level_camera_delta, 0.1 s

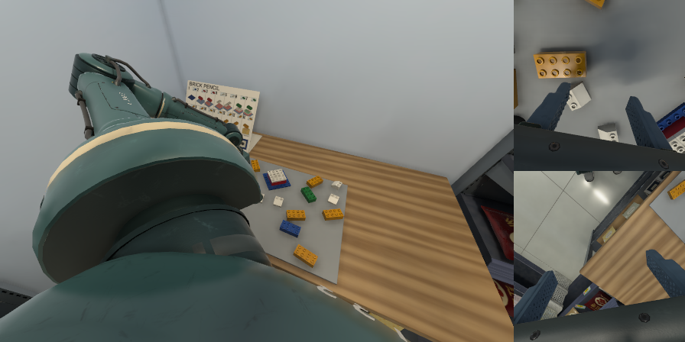R 326 184 -14, 0 100 0, -50 0 87, 110. L -80 507 475, 0 100 1, 72 -1 69, 70. Base. Head 60 43. Camera 572, 0 69 73, 100 0 0

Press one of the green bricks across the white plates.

R500500500 L451501486500483500500 B500500500 E499500
